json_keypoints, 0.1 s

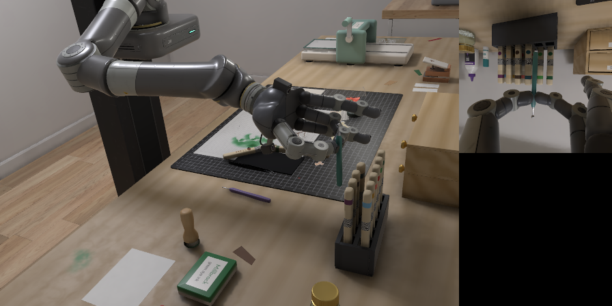R 800 -417 163, 93 -21 -29, 23 97 2, 1, tips 0 -16 158, 30 96 176, 0 8 160, -30 95 176. Camera 985 -1066 522, -47 75 -47, 87 48 -11
{"arm": {"points": [687.9, -391.6, 197.7, 797.5, -427.7, 163.2, 802.4, -406.9, 163.7], "thumb": [0.0, -16.3, 158.1], "index": [30.3, 95.6, 176.3], "middle": [0.0, 8.4, 160.5], "ring": [-30.3, 95.4, 176.2]}}

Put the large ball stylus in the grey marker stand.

{"arm": {"points": [702.2, -393.3, 186.5, 812.5, -429.0, 154.2, 817.1, -409.5, 154.6], "thumb": [0.0, -10.4, 155.1], "index": [30.3, 95.6, 176.4], "middle": [0.0, -0.7, 155.5], "ring": [-30.3, 95.7, 176.0]}}
